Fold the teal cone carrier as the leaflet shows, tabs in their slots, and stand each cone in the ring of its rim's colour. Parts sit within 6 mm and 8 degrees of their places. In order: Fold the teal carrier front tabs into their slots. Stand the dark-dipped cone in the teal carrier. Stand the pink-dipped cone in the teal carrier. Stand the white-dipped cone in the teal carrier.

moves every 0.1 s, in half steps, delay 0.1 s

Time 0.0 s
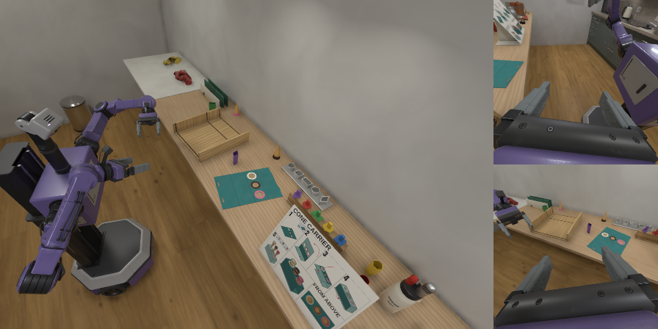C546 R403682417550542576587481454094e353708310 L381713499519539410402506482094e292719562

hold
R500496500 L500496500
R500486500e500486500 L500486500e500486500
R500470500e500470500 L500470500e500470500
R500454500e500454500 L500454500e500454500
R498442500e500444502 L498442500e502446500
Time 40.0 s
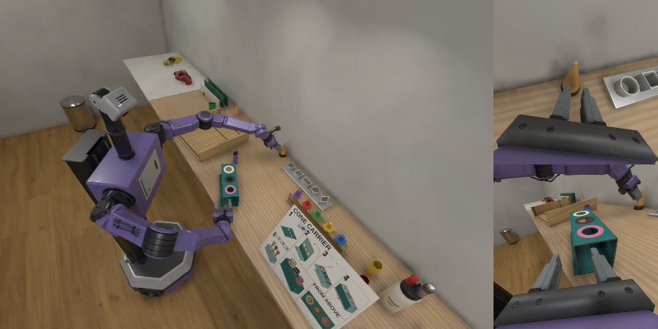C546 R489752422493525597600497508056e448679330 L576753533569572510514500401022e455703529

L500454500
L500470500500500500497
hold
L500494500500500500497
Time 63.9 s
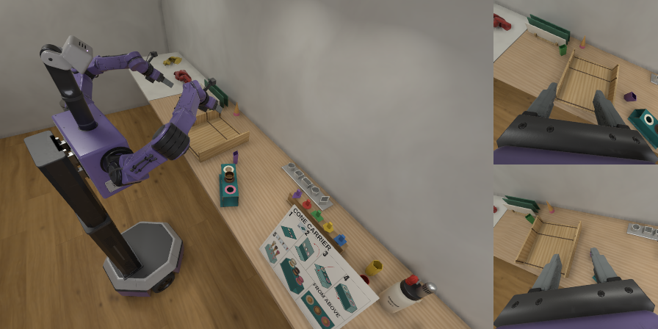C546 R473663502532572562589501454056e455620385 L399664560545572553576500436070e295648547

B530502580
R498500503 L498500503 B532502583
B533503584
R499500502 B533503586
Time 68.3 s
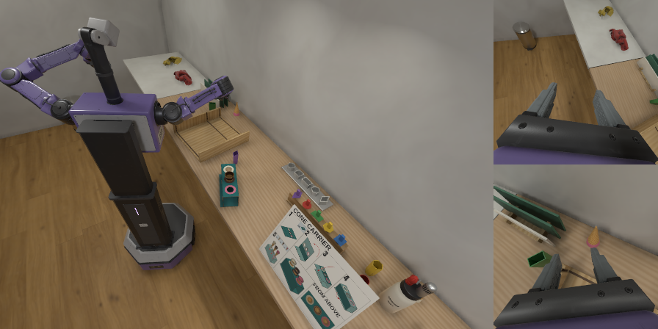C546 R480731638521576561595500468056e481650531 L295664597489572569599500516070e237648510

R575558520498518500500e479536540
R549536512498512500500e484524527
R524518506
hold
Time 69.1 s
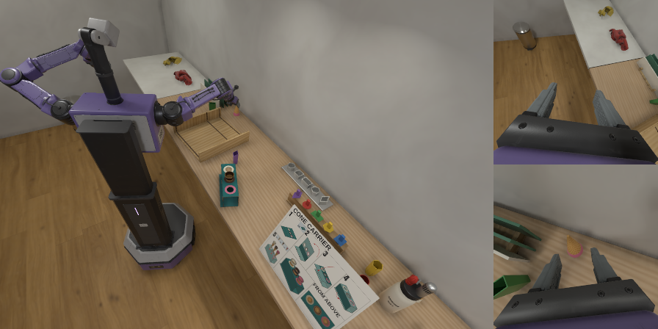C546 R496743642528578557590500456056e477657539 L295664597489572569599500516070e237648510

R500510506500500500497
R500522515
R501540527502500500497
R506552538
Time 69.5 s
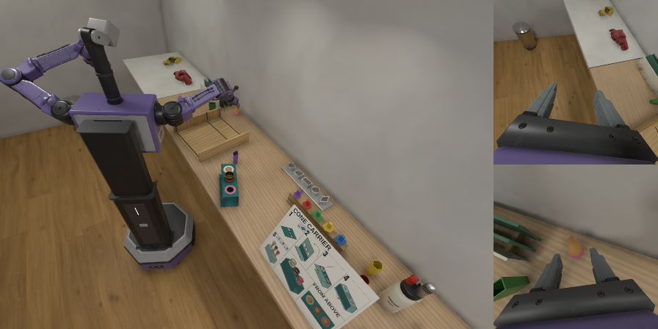C546 R496745643528578557590500456050e476658541 L295664597489572569599500516070e237648510

R510556541502500500497
R514550538
R512540530500500500497
R512530522
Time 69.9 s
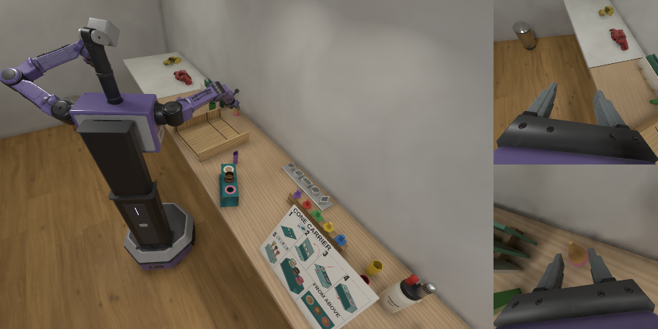C546 R498755650528577557590500456044e470667548 L295664597489572569599500516070e237648510

R507518513500500500497
R504510507
R501502504502500500497
hold
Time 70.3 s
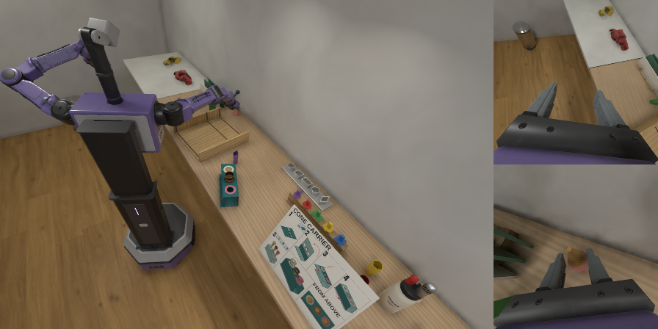C546 R499758653528577557590500456038e467674550 L295664597489572569599500516070e237648510

R502498500500500500497
hold
R502500500500500500497
R500500500
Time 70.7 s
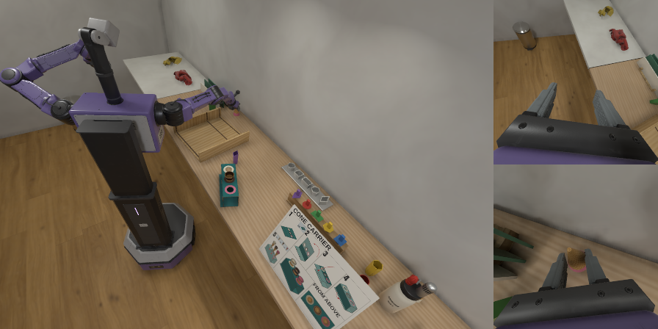C546 R499758653528577557590500456032e467674550 L295664597489572569599500516070e237648510

R500500500500500500497
hold
R500496500
R500492498
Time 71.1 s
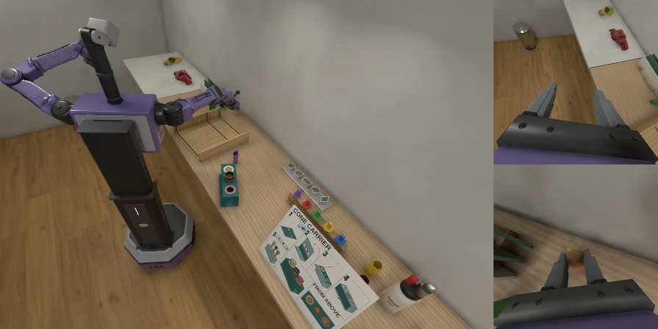C546 R499758653528577557590500456031e467674550 L295664597489572569599500516070e237648510

R500476498
R500460498
R500446500
R500442500
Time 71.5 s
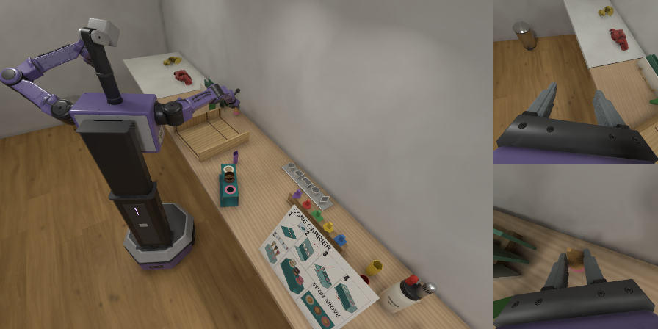C546 R499754653528577557590500456031e468671550 L295664597489572569599500516070e237648510

R500454500
R500470500
hold
R500496500
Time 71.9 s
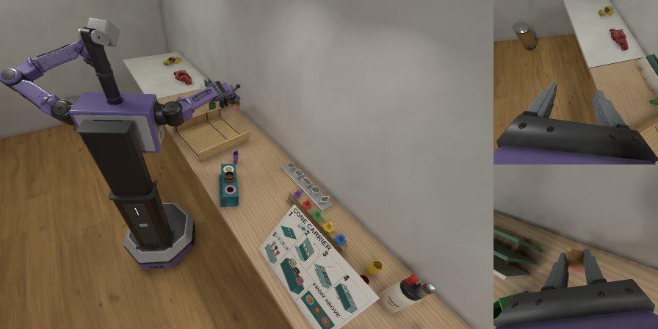C546 R499746653528577557590500456031e470666548 L295664597489572569599500516070e237648510

hold
hold
R500482500 L506502500499498494500
R498464499 L513506503497496488500
R486438495499502504500 L527514508494494477500
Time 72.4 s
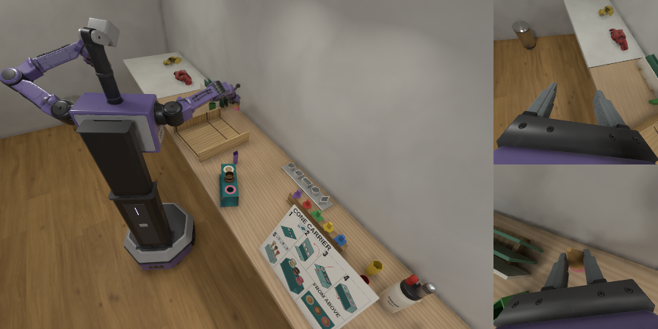C546 R499744653528577557590500456031e470665547 L295664597490573568599498517070e237648510

R468424488497502511500e525458469 L540518512492492469500
R433424480494504524500 L549524514490488461500
R404436471492504533500 L552524516489488457500
R381448465490506542500 L553524515489488455500
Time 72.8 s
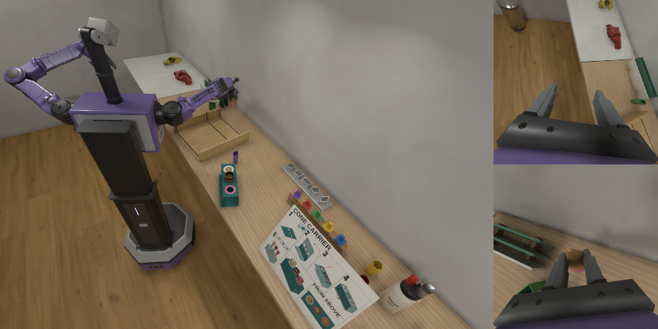C546 R492732650522581555589507454031e474658543 L302668599501577564595480523070e238649514

R370452461489506544500 L553524515489488455500
R368454460489506546500 L553524515489486457500
R365454458489506546500e516484473 L553524515491486457500
R365454458487506547500e514490476 L554522517490488455500
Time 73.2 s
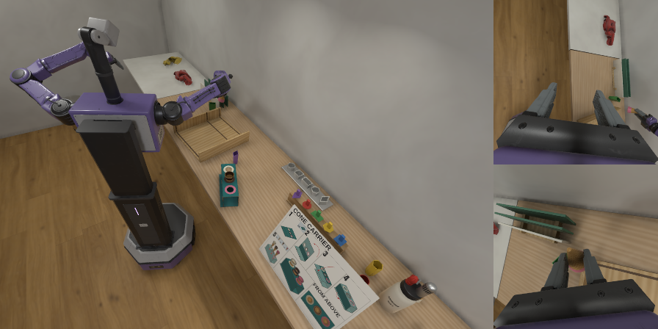C546 R469723644501587550582527450031e477651537 L312672602517579559584457533070e240653518

R365452458487504547500 L554522517490488455500
R365452458487504547500 L554520517489488455500
R365452458488506549500 L553522515489488457500
R365450458488506549500 L553520515489488457500
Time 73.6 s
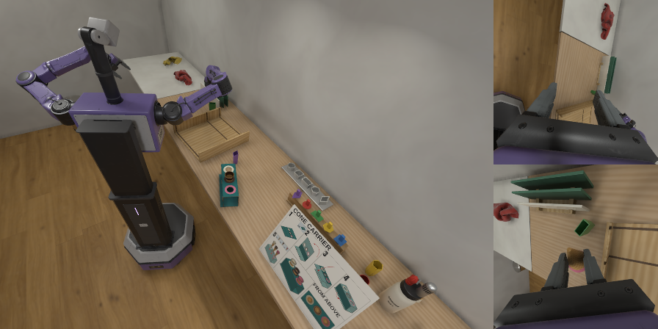C546 R446715636479587544570545445031e480649533 L322676605534576556567439542070e241658522

R365450458488506549500 L553520515490488455500
R366448460489506546500 L554520517490488455500
R366448460489506546500 L552520518489486455500
R366448460489504546500 L552518518489486457500
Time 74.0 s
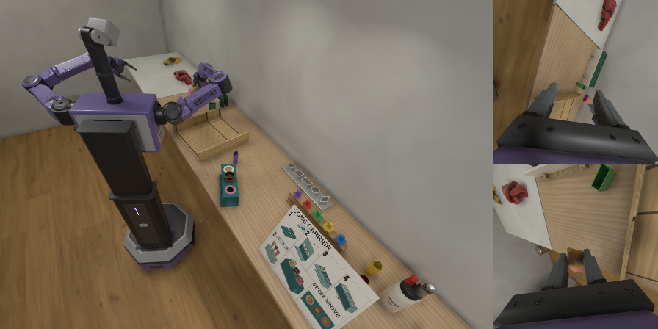C546 R422706629456581540553559439031e480647531 L332680608549568554544427551070e242664525

R368448460488504549500 L552518518489488455500
R368446460488506549500 L552518518490488455500e512552513
R368446460490506548500 L550518518491488457500
R368444460489506546500 L548516517491488459500
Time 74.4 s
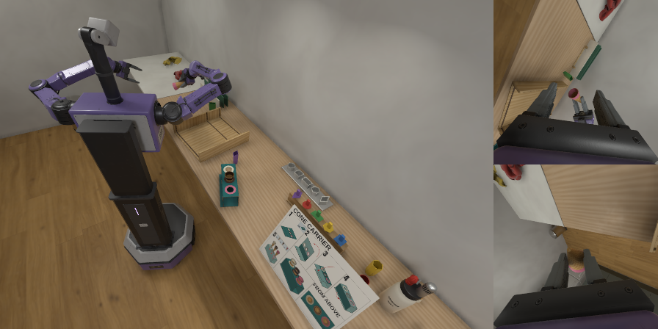C546 R399696622436568537532567433031e479646532 L341683611562556554519422560070e244671528

R370444461489506546500 L541514514491490463500
R381448465489504544500 L532510510493492473500
R397456469492504539500 L518506508496494485500
R429470479495504528500 L509502504498498492500
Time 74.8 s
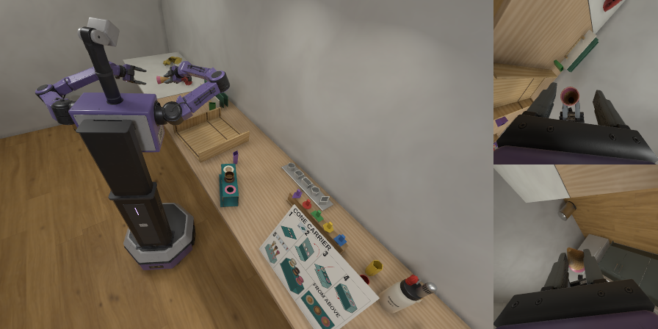C546 R376687615421551535512568428031e477645535 L348685614569546556499423564070e247678531

R457482486496502516500
hold
R495496497
R500498500500500502500
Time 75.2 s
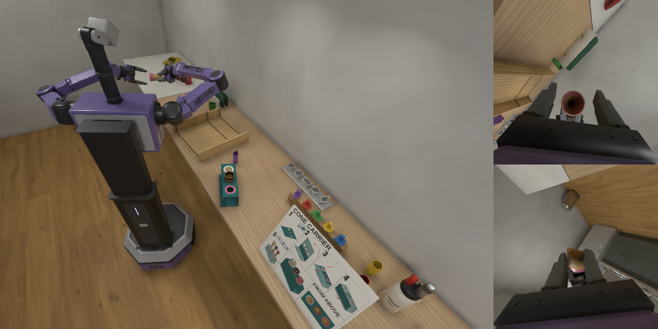C546 R369684613418544535504567426031e475646537 L349686614570545556497424565070e247679531

hold
hold
hold
B496500504
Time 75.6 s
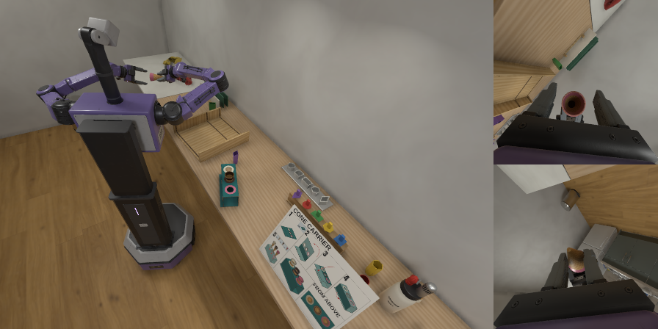C546 R369684613417544535504567426031e475646537 L349686614570545556497424565070e247679531

B490500511
B482500520
R496496493 L498496492 B474499529
L496496493 B466499537
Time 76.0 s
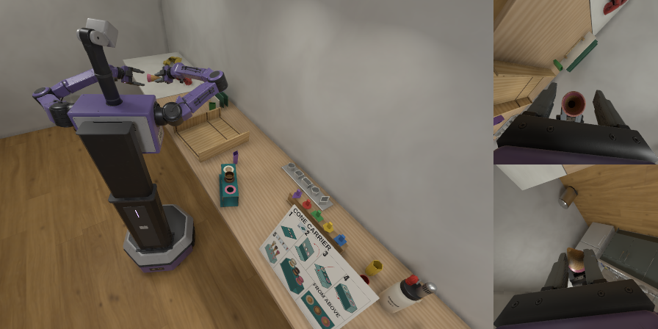C546 R364684609416544532507567426031e474646536 L344686609568545558495424565070e246679524

L496498493502498500500 B460498544
B454498549
B448497555
L500498498 B443497560
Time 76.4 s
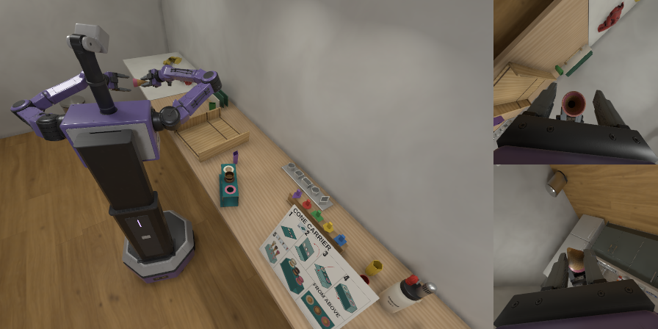C546 R347684589412544520517567428031e466646533 L327686587559544567485424563070e243679492

B438496565
R500498496 B435496569
R500498496 B432495572
L502498498 B430495574
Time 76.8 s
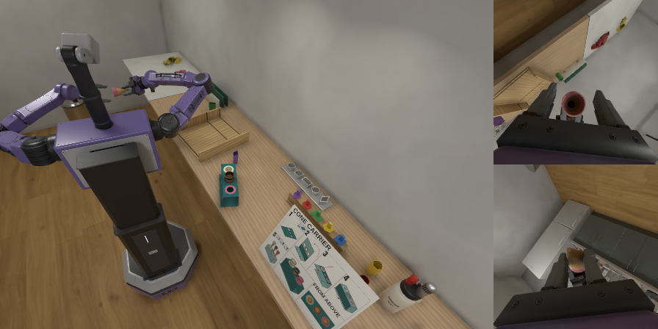C546 R331684561410544505529567432031e457646527 L311686556546544577475424559070e245679442

B428495575
B427495575
B428495576
B429495575
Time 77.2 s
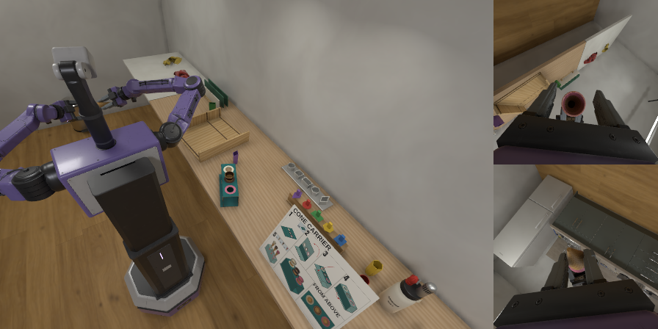C546 R316684516412544482545567442031e448646516 L299686505525544586460424551070e261679386

B431495573
B434495569
B438496565
B442496560
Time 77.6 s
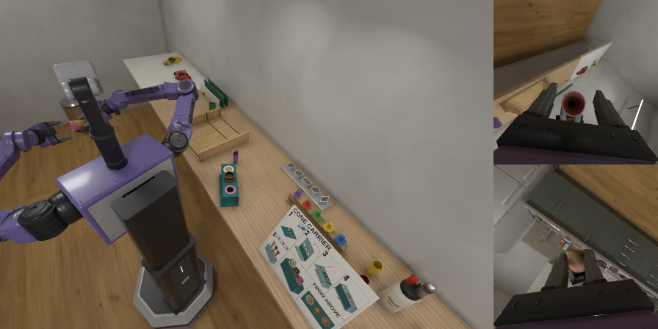C546 R313683475418544463557567453031e441646504 L298686461506544590450423541070e288679336

B446496556
B452497550
B458497542
R499502504 L499502504 B465498535
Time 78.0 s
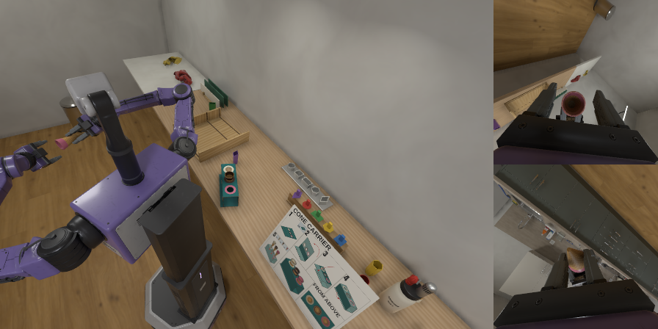C546 R317683445425544450564568463031e438646494 L305685429491544589444423532070e316679302

B472498528
R499502504 B480499519
R499502504 L497502506 B487499512
R498502507 L498502507
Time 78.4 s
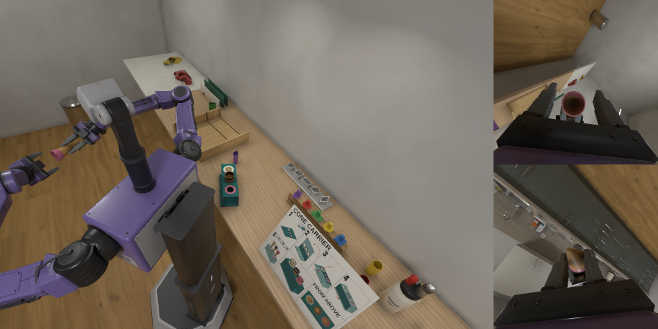C546 R321683431429544444567568468031e437646489 L310685414484544588442423528070e334679286

B496499499
B492499493
B484499484
B478500472
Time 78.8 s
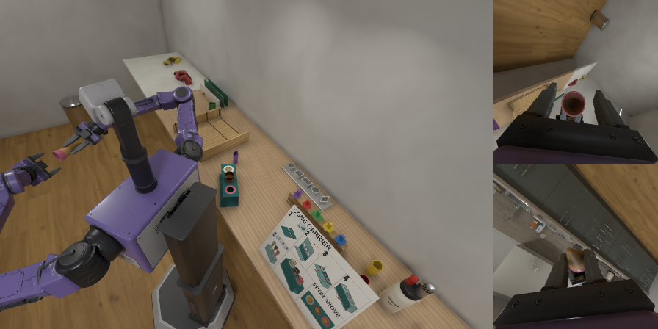C546 R323684432429544445567567468031e440646488 L312686415485544588442424528070e337679285

R510494496 B471500461
L507496501500502500500 B465501453
R504500504 B458502445
L503500503 B453503437
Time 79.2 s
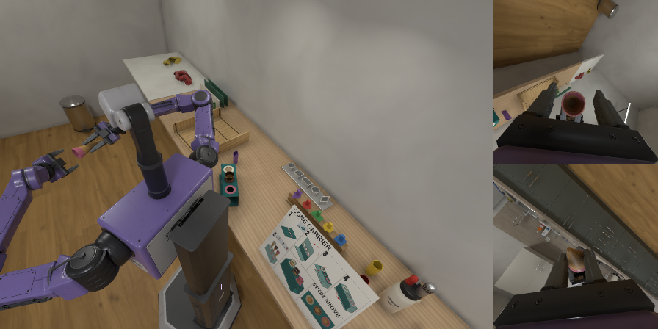C546 R343684437424544452563567461031e462646482 L331686421494544589445424534070e342679289

B448503433
B444504429
B439505424
R502498497 B435506420
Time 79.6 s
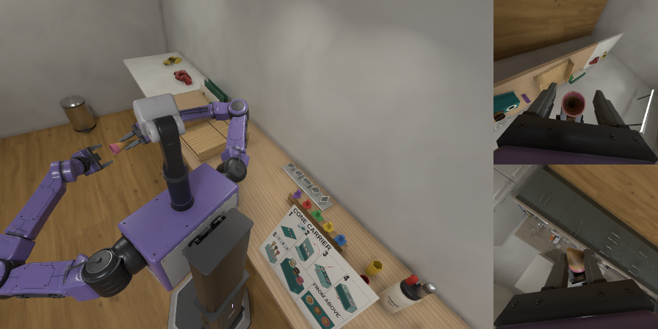C546 R381684445416544467555567450031e504646468 L366686431511544589453424544070e350679299

B432506419
B430507417
B428507416
B426507416
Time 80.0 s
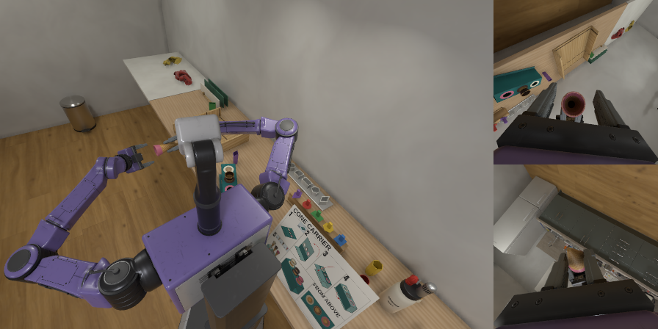C546 R430684443411543488541567438031e554646436 L412686434532544584465424554070e364679309

R499498498 B426507418
L499498496 B426507417
B427507419
B429507421
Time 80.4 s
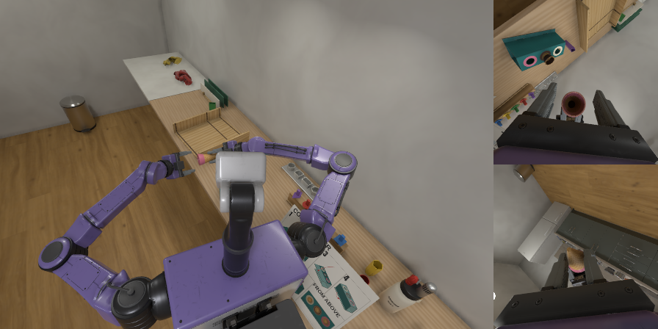C546 R480684428411543511524567430031e598646390 L460686424552544573480424561070e382679316

B431506424
B433506428
B436506430
B440505434
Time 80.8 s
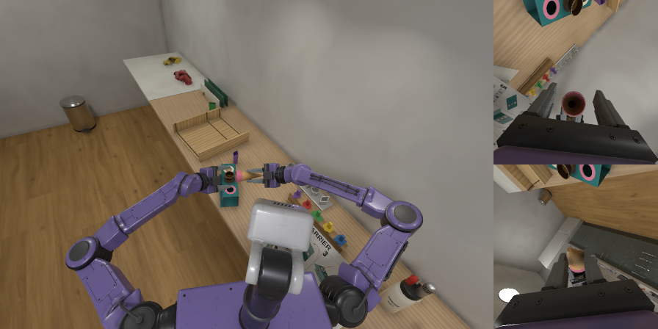C546 R521684403416543532507567426031e627646338 L501686403568544558495424564070e400679317

B445505440
B450504446
R495502504 L495502504500500500500 B455503452
B460503461
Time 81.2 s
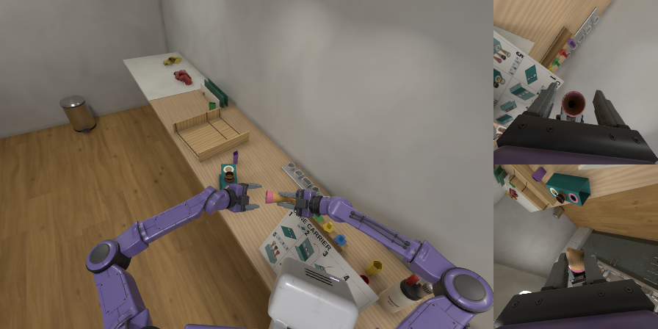C546 R549683376423543548493567427031e641646290 L530686381578544544507424564070e415679315

B466502466
B473502475
R497502504 L497502504 B480501483
L496502505 B486501490
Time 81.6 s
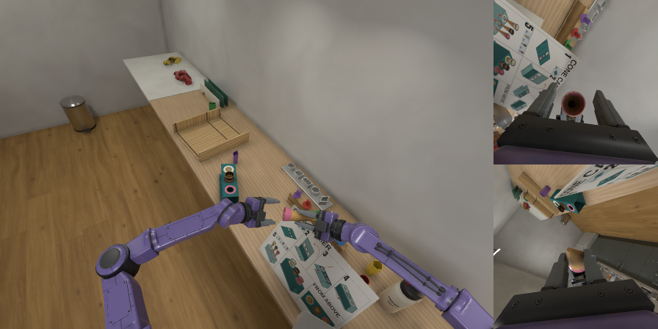C546 R563683358429543556484568428031e645646260 L544685365582544536514423563070e423679312

R494502506 B493501496
B502501495
B513501482
R503502505 L503504505 B526500460
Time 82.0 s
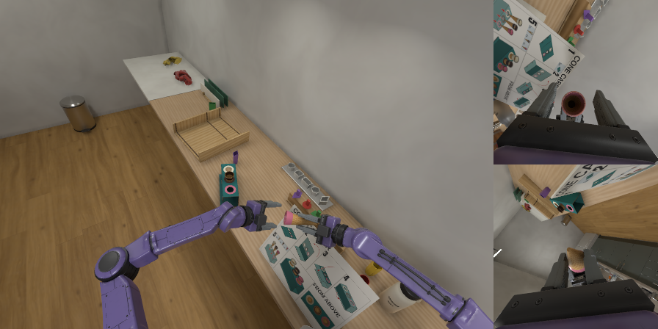C546 R562683356430543556484568428031e645646255 L543685363583544535514423563070e423679310

R509504507 B537499438
L513506506 B545497426
R512504504 L512504504 B547497424
B544497429
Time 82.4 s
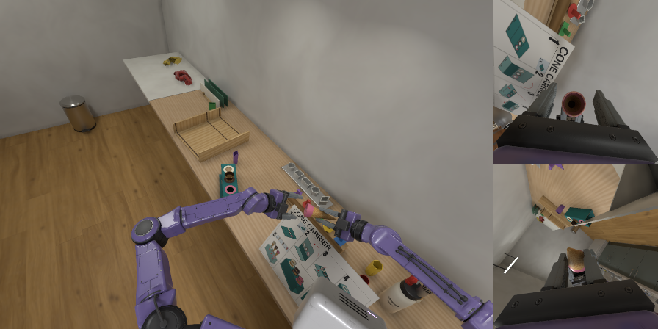C546 R587684365439544566473567431031e651646253 L569686374587544522524424560070e439679335

B536497440
B525498456
R493496493 L492494494 B512498477
R491496495
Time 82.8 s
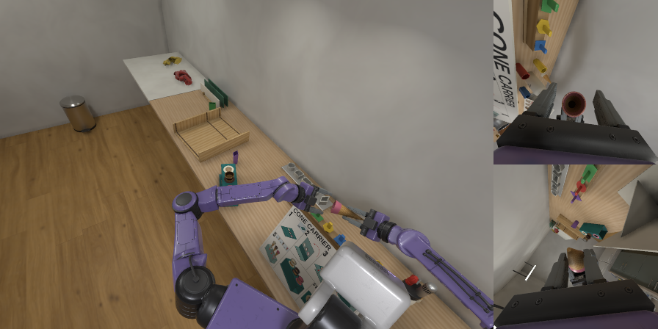C546 R611684367449544574464567435031e659646246 L595686379589545509532424556070e462679362

R490496496 L490494496
hold
hold
hold
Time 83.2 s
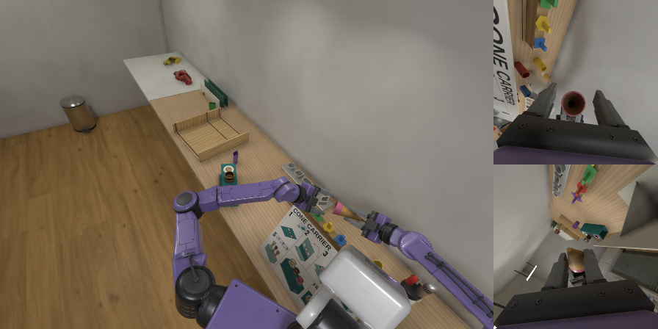C546 R610683366450544575463568436031e659646245 L594685377589544509532423555070e464679363

hold
hold
hold
hold
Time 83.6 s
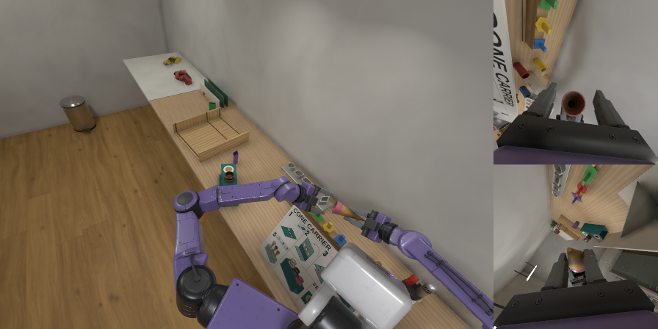C546 R611684367449544574463567436031e659646245 L594686378589544509532424556070e464679363

hold
hold
B500500499
B500500491
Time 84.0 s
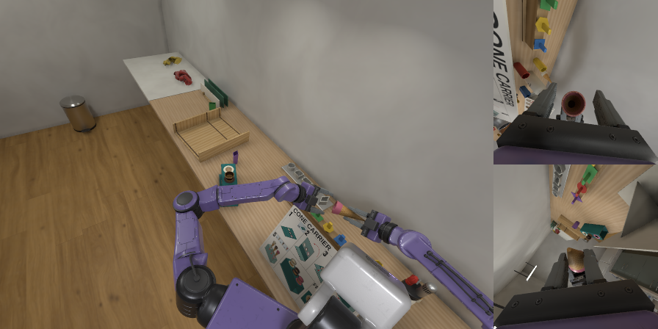C546 R610684367449544574463567436031e659646245 L594686378589544509532424556070e464679363

B500500476
R501500499 L501500499 B500500458
R505500497 L505500497 B500500444
R507500495 L507500495 B500500437
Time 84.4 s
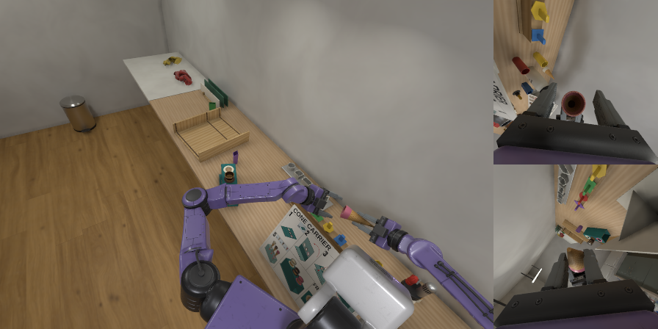C546 R620684359456544578458567439031e658646237 L604686373590544501537424553070e471679367

B500500436
B500500442
B500500454
B499500471
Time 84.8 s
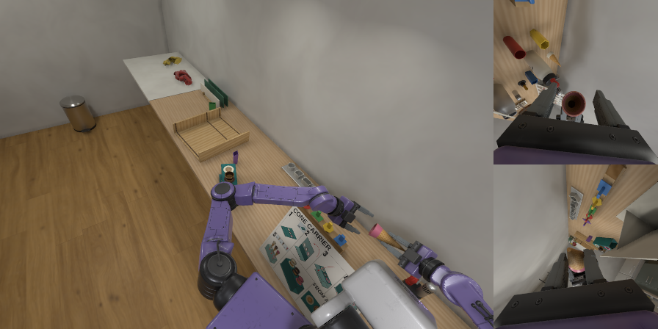C546 R639684340471543585448567448031e654646213 L627686356588544485546424545070e494679375

hold
R496500505 L496500505
hold
hold
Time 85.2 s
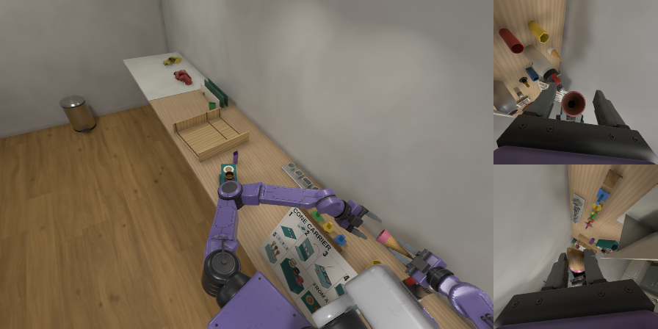C546 R642684336474544586446567450031e652646206 L630686353588544482548424544070e501679377

hold
hold
hold
hold
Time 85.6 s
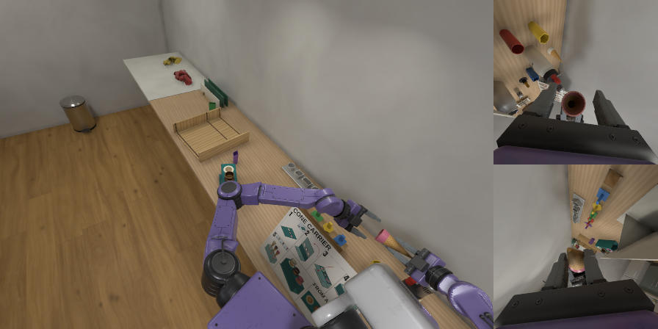C546 R641684337474544586446567449031e652646207 L629686353588544482547424544070e500679377

L500500500500500500497
L504500495
L510498489502500501497
L521498479
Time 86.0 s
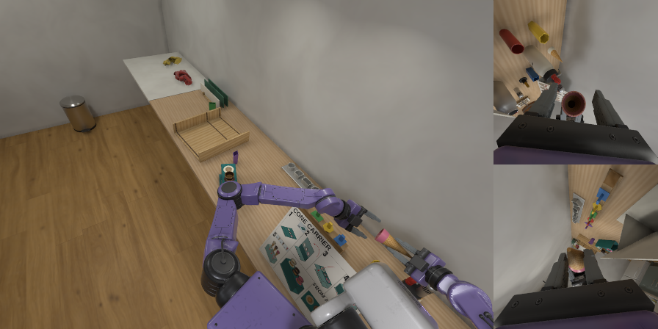C546 R641684337474544586446567449031e652646207 L630686353588544482547424544064e500679377

L530498470503500499497
L534500465
L533500467502500501497
L525502476
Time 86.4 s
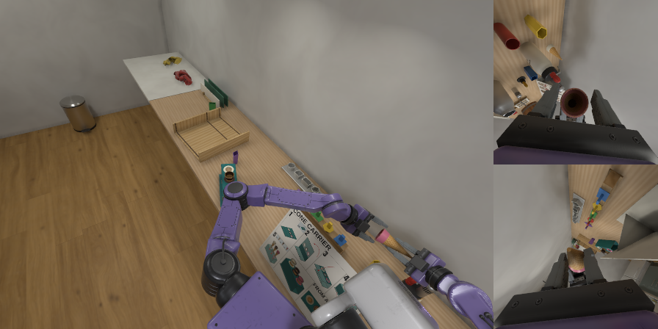C546 R641684337474544586446567449031e652646207 L635686347588544483547423543058e506679376

L514502485500500500497
hold
L501500498500500500497
L500498500500500500500
